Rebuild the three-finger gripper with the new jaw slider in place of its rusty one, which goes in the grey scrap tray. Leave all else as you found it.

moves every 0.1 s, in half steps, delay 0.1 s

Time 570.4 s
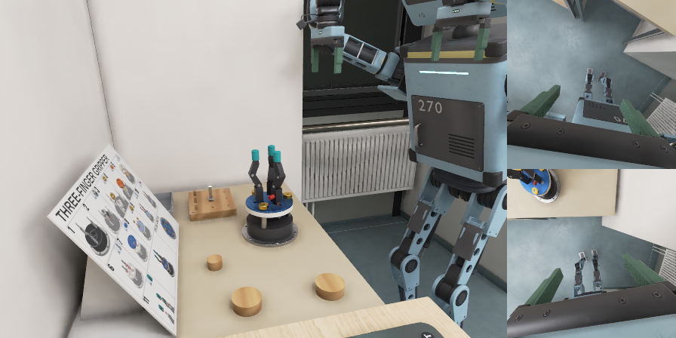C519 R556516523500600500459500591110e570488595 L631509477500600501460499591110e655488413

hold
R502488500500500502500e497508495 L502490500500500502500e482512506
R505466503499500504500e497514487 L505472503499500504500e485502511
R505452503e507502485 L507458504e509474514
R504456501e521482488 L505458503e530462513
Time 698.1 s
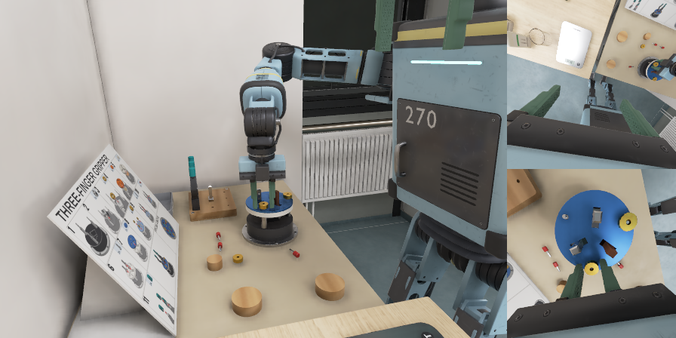C519 R502592440500600500599500490031e517506509 L551500361500600501471499596110e592481308

R502504500500612500500e498498498
R500500500500614500500
R500498498500614500500
R500500500500614500500e500494498
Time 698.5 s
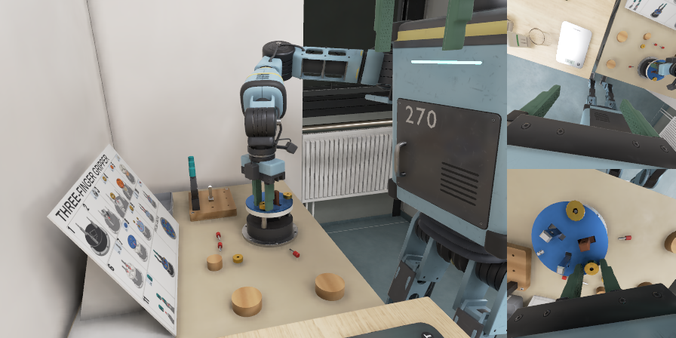C519 R502592440500600500558500419031e517506509 L550501361500600501470499596110e592481308

R500500500500614500500
R500500500500614500500
R500500500500614500500e498494498
R500500500500614500500
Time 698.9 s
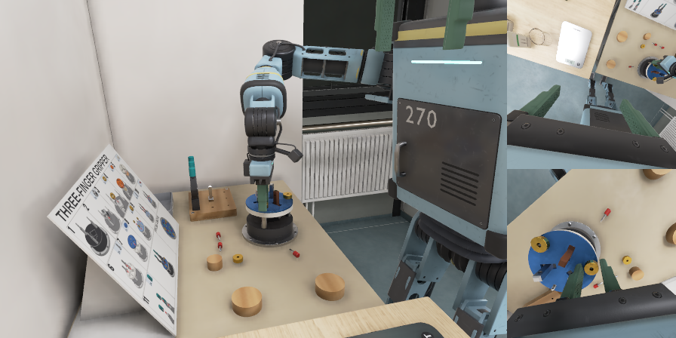C519 R502592440500600500466500406031e517505508 L550501361500600501471499596110e592481308

R500500500500614500500
R500498500500614500500e501492496
R500500500500614500500
R498500500500602500500
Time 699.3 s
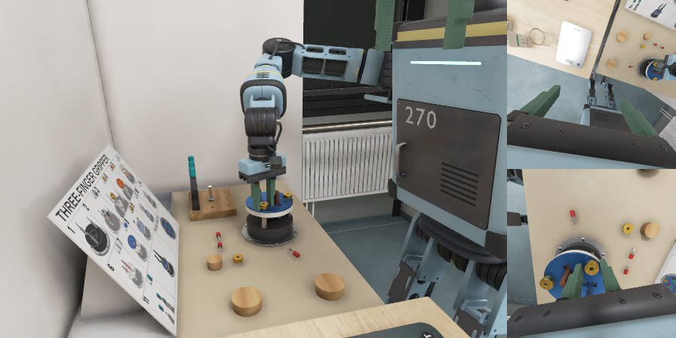C519 R503592440500600500412500453031e517504508 L551500361500600501471499596110e592481308

R500500500500562500500
R500500500500522500500
hold
hold
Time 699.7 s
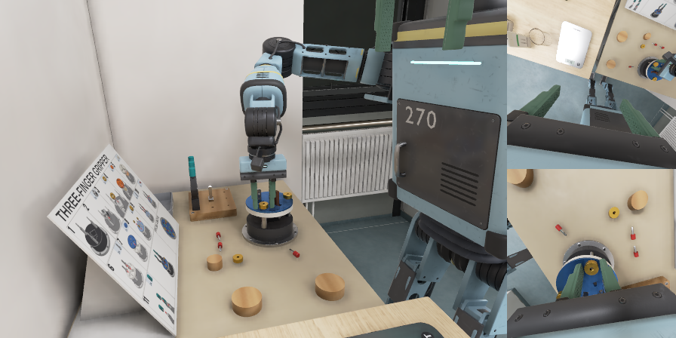C519 R502592440500600500400500491031e517503508 L550501361500600501471499596110e592481308

R500500500500452500487
R500500500500404500500e500500500
R500500500500386500500
R500500500500386500500
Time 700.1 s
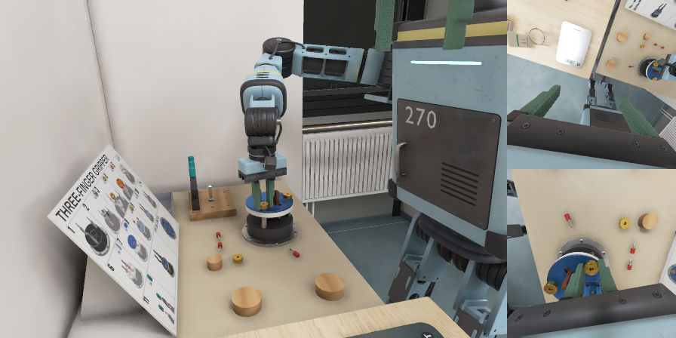C519 R502592440500600500421500439024e517504508 L551501361500600501471499596110e592481308

R500500500500386500500
R500500500500386500500e500502500
R500500500500386500500
R500500500500388500500
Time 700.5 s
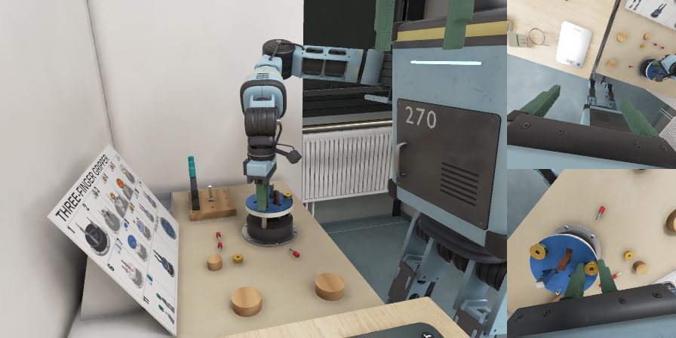C519 R503592440500600500494500400024e517505508 L551500361500600501471499596110e592481308

R500500500500386500500
R500500500500384500500e500500500
R500500500500386500500
R500500500500386500500
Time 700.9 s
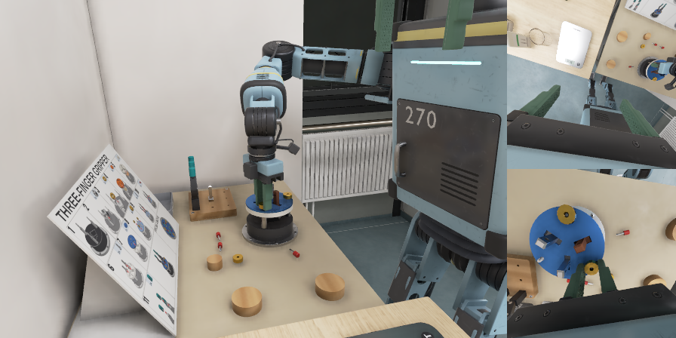C519 R503592440500600500571500430024e517506509 L551501361500600501471499596110e592481308

R500500500500386500500
R500500500500386500500e500500500
R500500500500386500500
R500500500500386500500
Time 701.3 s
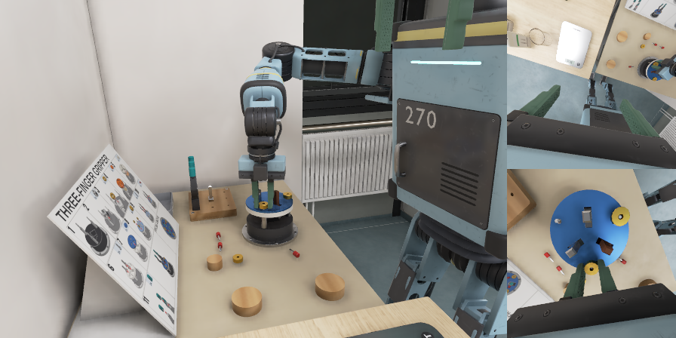C519 R502592440500600500600500507024e517506509 L551501361500600501471499596110e592481308

R500500500500384500500
R500500500500386500500e500500500
R500500500500386500500
R500500500500386500500
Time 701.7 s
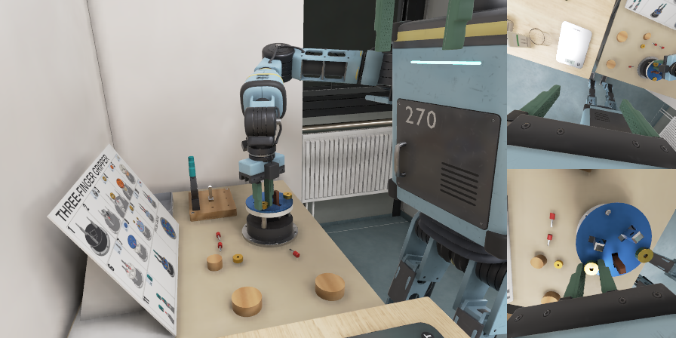C519 R502592440500600500560500580024e517507510 L551501361500600501471499596110e592481308

R500500500500386500500e500500500
R500500500500386500500
R500500500500386500500
R500500500500386500500
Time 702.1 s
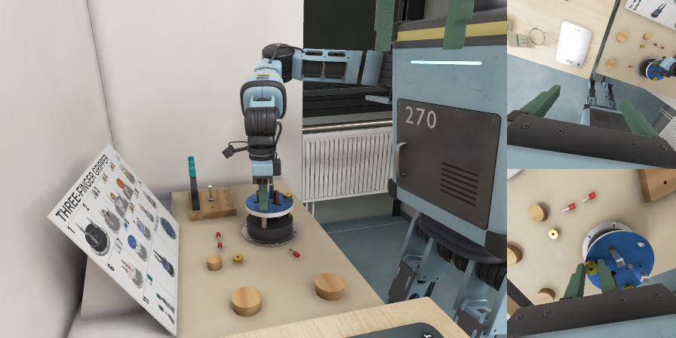C519 R502592440500600500489500599024e517507510 L551501361500600501471499596110e592481308

R500500500500386500500e500498500
R500500500500386500500
R500500500500388500514
R500500500500454500507
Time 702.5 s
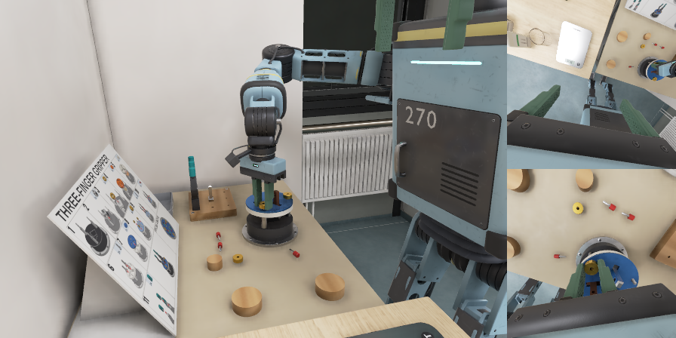C519 R502592440500600500413500549030e517508510 L551501361500600501471499596110e592481308

R500500500500544500500
R500500500500598500500e501494496
R500500502500612500500
R500498500500614500500
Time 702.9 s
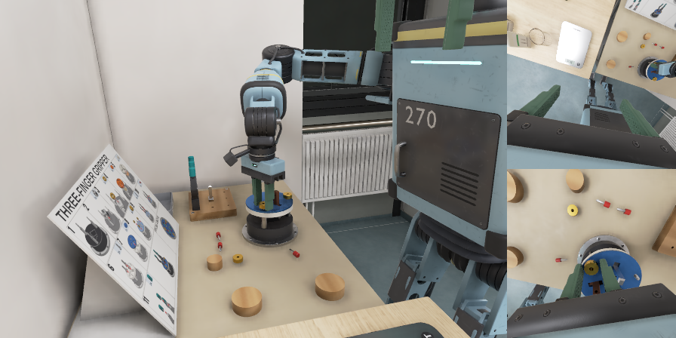C519 R502592440500600500442500581031e517508510 L551500361500600501471499596110e592481308

R500502500500614500500e498498498
R500500500500614500500
R500500500500614500500
R500498500500614500500e500494498
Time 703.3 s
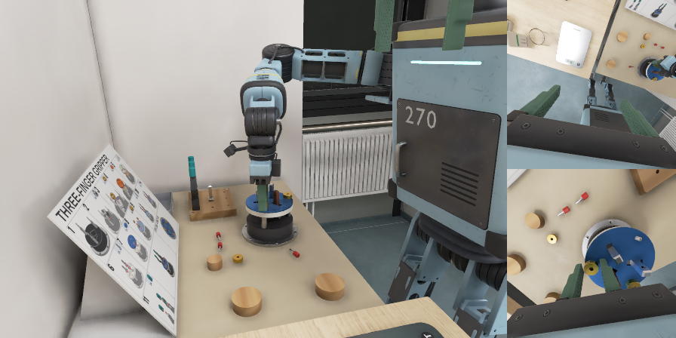C519 R502592440500600500534500594031e517508510 L550501361500600501470499596110e592481308

R500500500500614500500
R500500500500614500500
R500500500500614500500e500496498
R500500500500614502500
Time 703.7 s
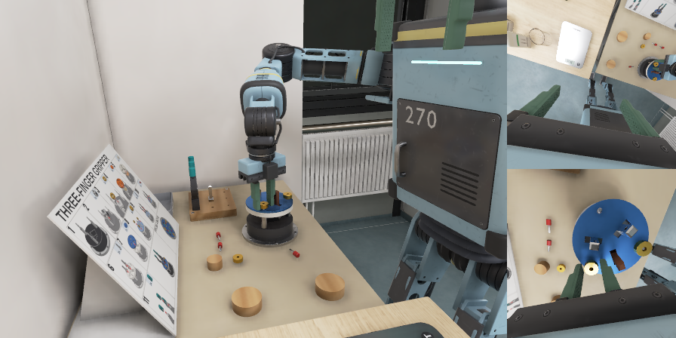C519 R502592440501600500593499536031e517507509 L551501361500600501471499596110e592481308

R500500500500614502500
R500502500500614500500e500496498
R500500500500614500500
R500498498500614500500
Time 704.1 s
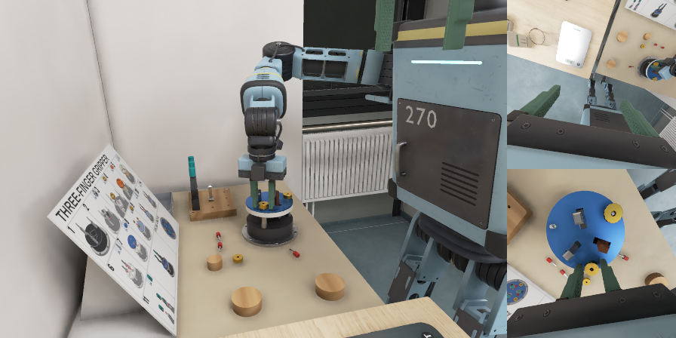C519 R502592440500600500589500453031e517506509 L551500361500600501471499596110e592481308

R502500500500614500500e498496498
R500500500500614500500
R500500500500614500500
R498498500500614500500e501492496
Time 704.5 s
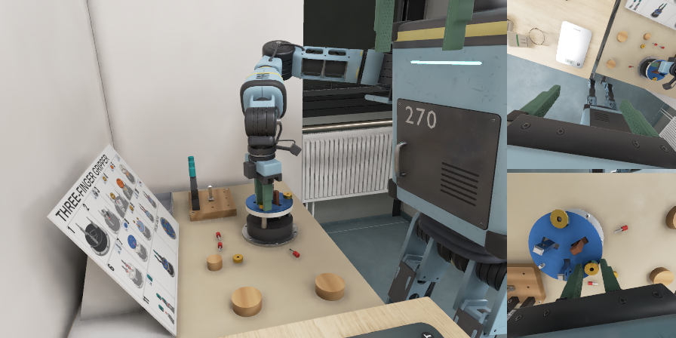C519 R503592440500600500533500406031e517505509 L550501361500600501470499596110e592481308

R500500500500612500500
R500500498500612500500
R500502500500614500500
R500500500500614500500e501492496
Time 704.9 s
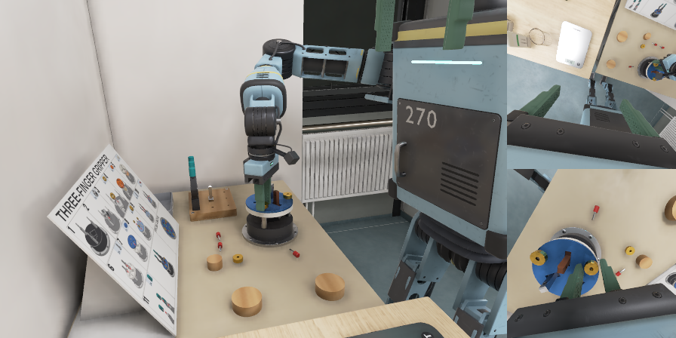C519 R503592440500600500451500413031e517504508 L551501361500600501471499596110e592481308

R500500500500614500500
R500500500500614500500
R500500500500570500487
R500500500500482500500
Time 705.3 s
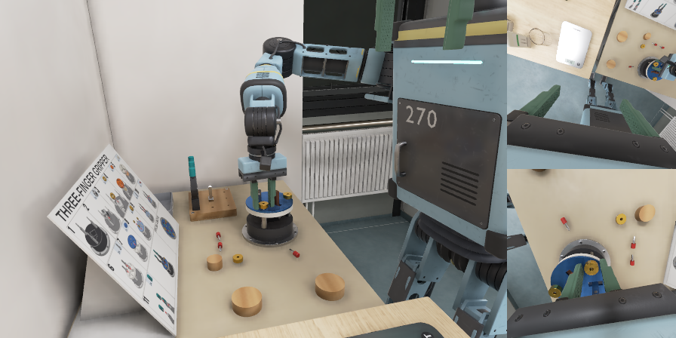C519 R502592440500600500402500478026e517503508 L551501361500600501471499596110e592481308

R500500500500414500500e500500500
R500500500500390500500
R500500500500386500500
R500500500500386500500
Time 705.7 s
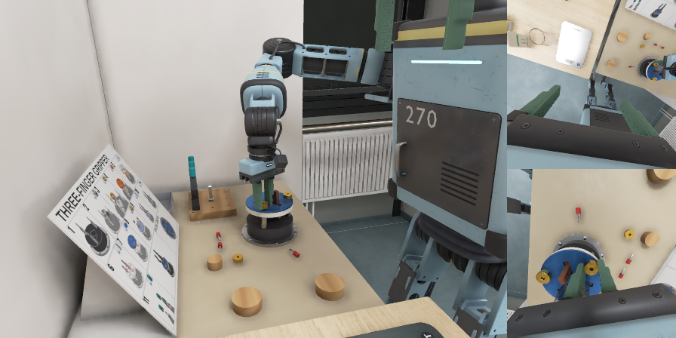C519 R503592440500600500442500418024e517504508 L551501361500600501471499596110e592481308

R500500500500386500500e500500500
R500500500500386500500
R500500500500386500500
R500500500500384500500
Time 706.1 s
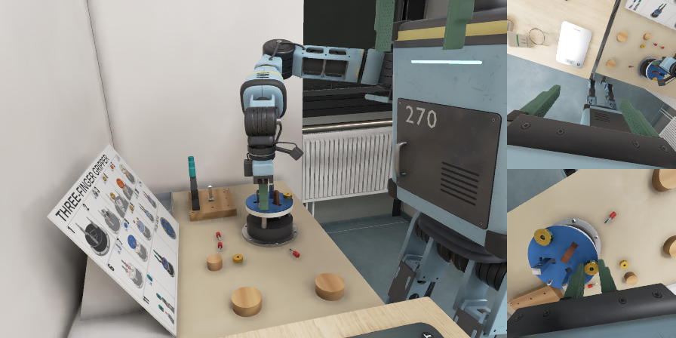C519 R503592440500600500523500403024e517505509 L551501361500600501471499596110e592481308

R500500500500386500500e500500500
R500500500500386500500
R500500500500386500500
R500500500500386500500
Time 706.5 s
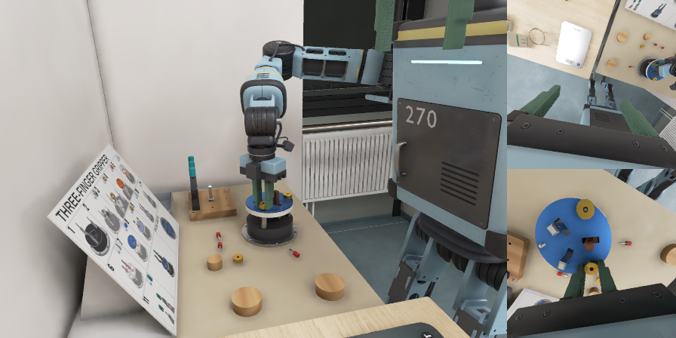C519 R502592440500600500583500445024e517505509 L551501361500600501471499596110e592481308

R500500500500386500500e500500500
R500500500500386500500
R500500500500386500500
R500498500500386500500
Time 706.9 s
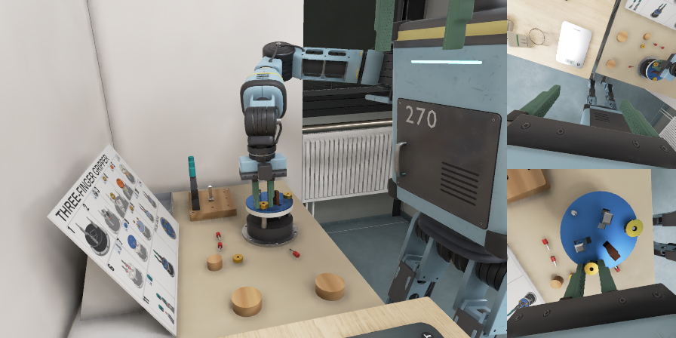C519 R502592440500600500593500537024e517507509 L551501361500600501471499596110e592481308

R500498500500386500500e500500500
R500498500500386500500
R500498500500386500500
R500498500500386500500
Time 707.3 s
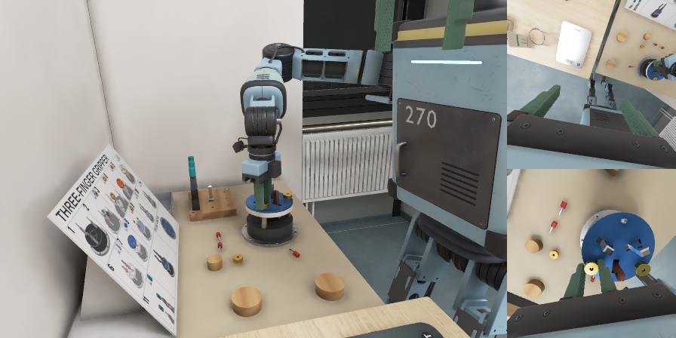C519 R502592440500600500534500594024e517507510 L550501361500600501471499596110e592481308

R500498500500386500500e500498500
R500498500500386500500
R500498500500386500500
R500498500500386500500e500500500
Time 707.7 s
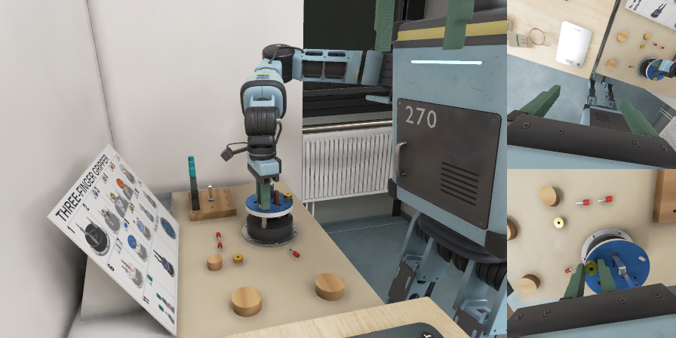C519 R502592440500600500451500587024e517508510 L550501361500600501471499596110e592481308

R500498500500386500500
R500498500500398500500
R500498500500440500500
R500498500500480500500
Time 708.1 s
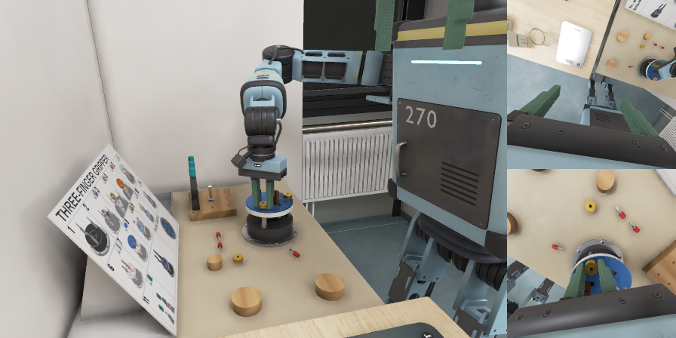C519 R502592440500600500408500538024e517508510 L551501361500600501471499596110e592481308

hold
hold
R500498500500546500514e500494498
R500498500500594500507
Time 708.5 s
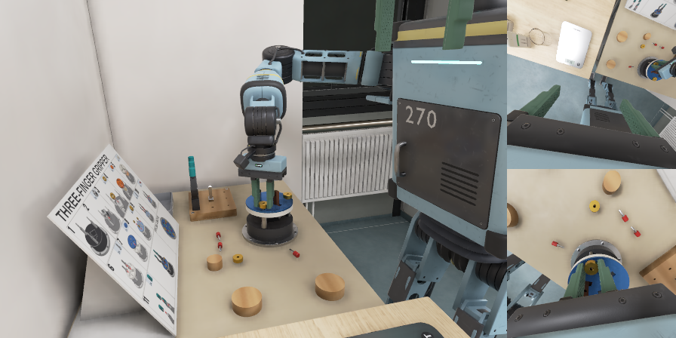C519 R502592440500600500408500539024e517508510 L551501361500600501471499596110e592481308

R500500500500612500500
R502502502500614500500e498496498
R500502502500614500500
R500500500500614500500
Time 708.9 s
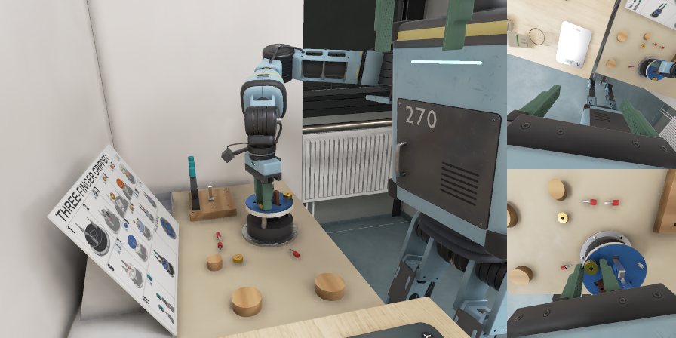C519 R502592440500600500477500597031e517507510 L550501361500600501470499596110e592481308

R500498500500614500500
R500500500500614500500e500494498
R500500500500614500500
R500500498500614500500
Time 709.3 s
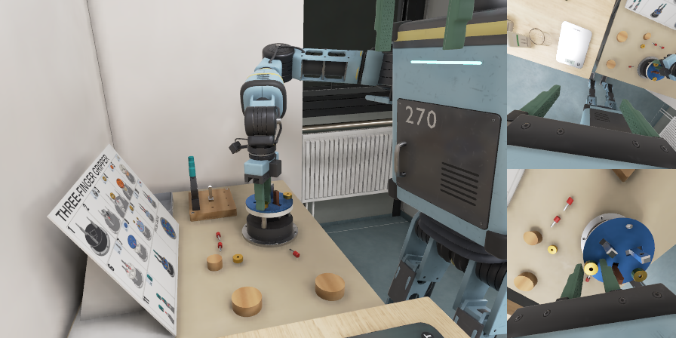C519 R502592440500600500549500587031e517507510 L551501361500600501471499596110e592481308

R500500500500616500500e500496498
R500500500500614500500
R500498500500614502500
R500500500500614500500e500496498
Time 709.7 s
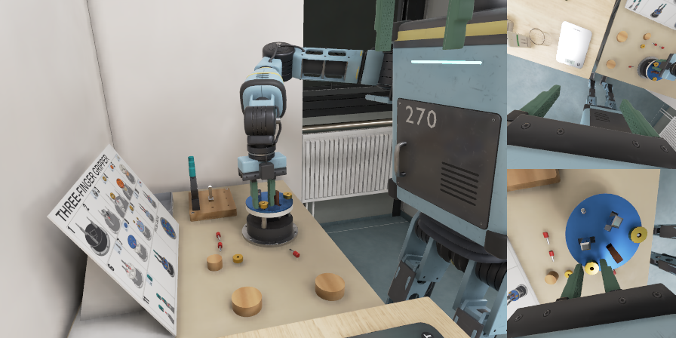C519 R502592440500600500600500510031e517506509 L551501361500600501471499596110e592481308

R500500500500614500500
R500500500500612500500
R502502500500614500500e498494498
R500500500500614500500
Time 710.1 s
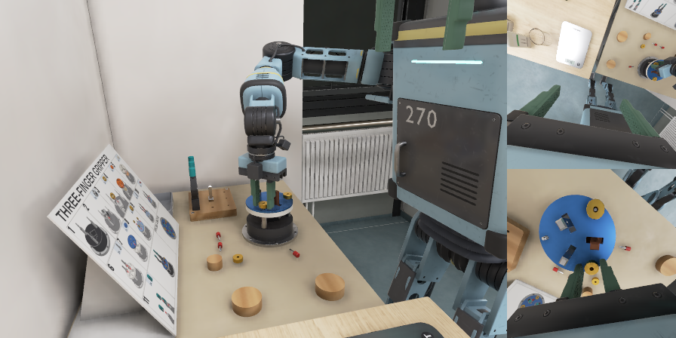C519 R502592440500600500573500431031e517505509 L550501361500600501470499596110e592481308

R500500498500614500500
R498498500500614502500
R500500500500614500500e501492496
R500500500500614500500
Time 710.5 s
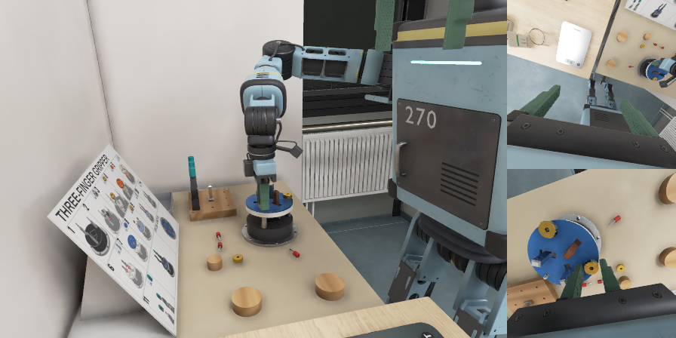C519 R502592440500600500506500400031e517505509 L551501361500600501471499596110e592481308

R500498500500614500500
R500500500500614500500
R500500500500614500500e499492494
R500500500500614500500
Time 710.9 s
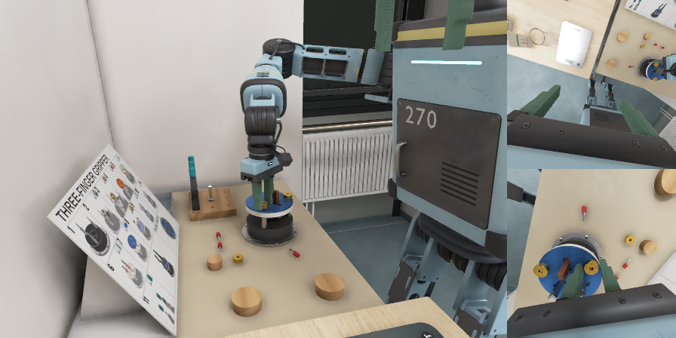C519 R502592440500600500422500438031e517503508 L550501361500600501470499596110e592481308

R500500500500610500487
R500500500500546500500
R500500500500456500500
R500500500500400500500e500502500
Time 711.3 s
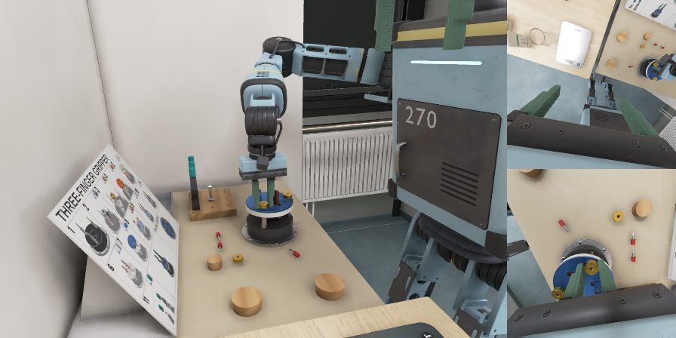C519 R502592440500600500407500463024e517503508 L551501361500600501471499596110e592481308

R500500500500386500500
R500500500500386500500
R500500500500386500500
R500500500500386500500e500500500
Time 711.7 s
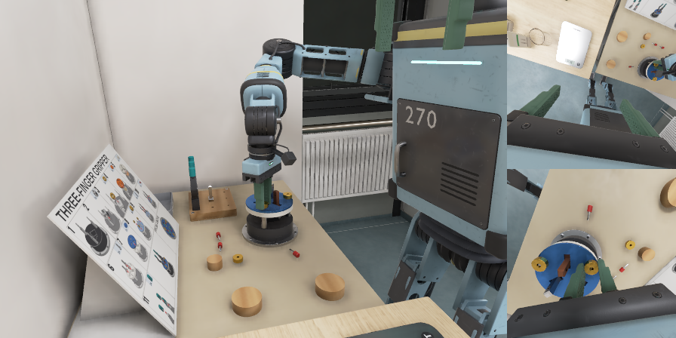C519 R502592440500600500457500410024e517504509 L551501361500600501471499596110e592481308

R500500500500386500500
R500500500502386500500
R500500500500386500500
R500500500500386500500
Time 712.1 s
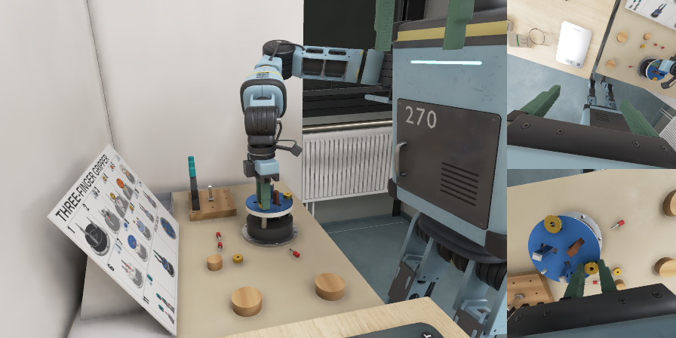C519 R502592440500600500549500413024e517505509 L550501361500600501471499596110e592481308

R500500500500386500500e500498498
R500500500500386500500
R500500500500386500500
R500500500500386500500
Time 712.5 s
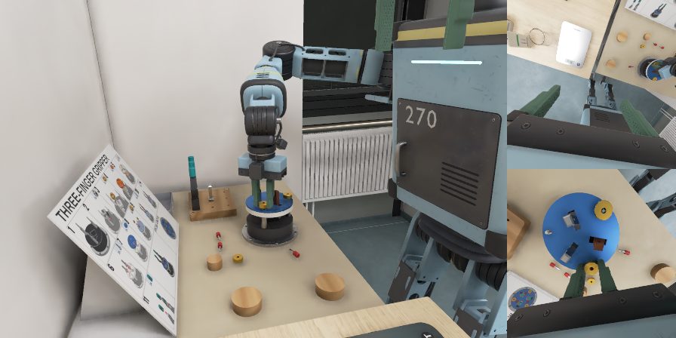C519 R502592440500600500598500480024e517506509 L551501361500600501471499596110e592481308

R500500500500386500500
R500500500500386500500e500498500
R500500500500386500500
R500500500500386500500
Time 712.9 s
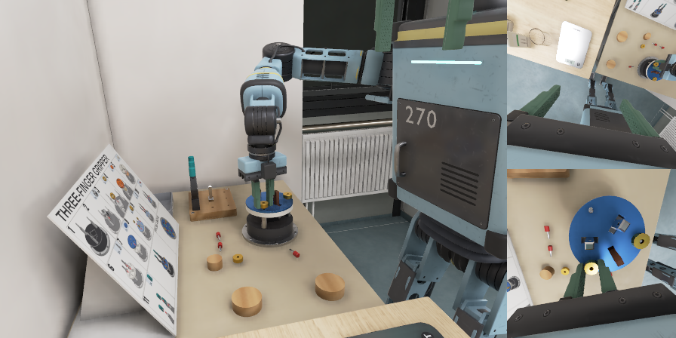C519 R502592440500600500579500561024e517506510 L551501361500600501470499596110e592481308

R500500500500386500500
R500500500500386500500e500500500
R500498500500386500500
R500498500500386500500
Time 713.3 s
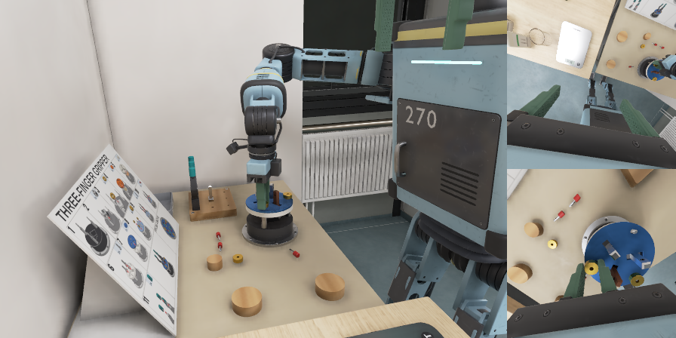C519 R503592440500600500517500599024e517507510 L551501361500600501471499596110e592481308

R500498500500388500500
R500498500500386500500e500498498
R500498500500386500500
R500496500500386500500
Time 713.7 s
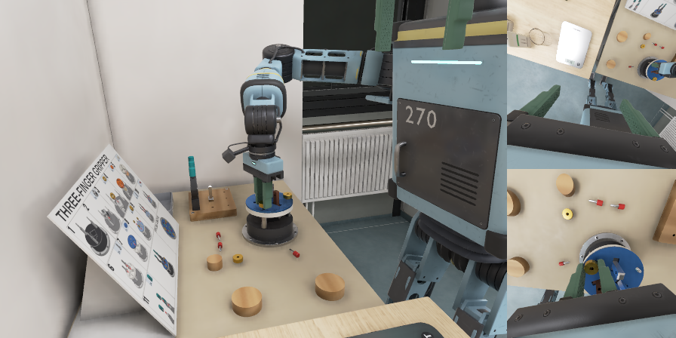C519 R502591440500600500429500571024e517507510 L551500361500600501471499596110e592481308

R500498500502406500500
R500500500502452500500
R500500500
hold
